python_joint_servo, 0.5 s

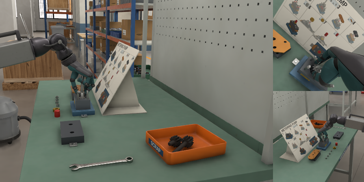R joints -31 102 135 -7 -70 14, 650 360 80, -7 -2 -100, 95 31 -7, 23, tips 14 26 121, 25 63 123, 5 65 122, -8 29 64, -17 31 56. Torso joints 513. Base. Camera 848 -760 388, 3 96 -26, 100 -2 3
arm.servo_j([-0.548, 1.775, 0.135, -0.130, -1.216, 0.242])
arm.gripper.move(0.023)
arm.move_thumb(0.014, 0.026, 0.121)
arm.move_index(0.025, 0.063, 0.123)
arm.move_middle(0.005, 0.065, 0.122)
arm.move_ring(-0.008, 0.029, 0.064)
arm.move_little(-0.017, 0.031, 0.056)
torso.move(0.513)
base.move(0.000, 0.000, 0.000)

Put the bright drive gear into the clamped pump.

arm.servo_j([-0.553, 1.765, 0.116, -0.141, -1.131, 0.231])
arm.gripper.move(0.008)
arm.move_thumb(0.019, 0.054, 0.110)
arm.move_index(0.021, 0.046, 0.117)
arm.move_middle(0.006, 0.055, 0.117)
arm.move_ring(-0.008, 0.029, 0.062)
arm.move_little(-0.017, 0.031, 0.057)
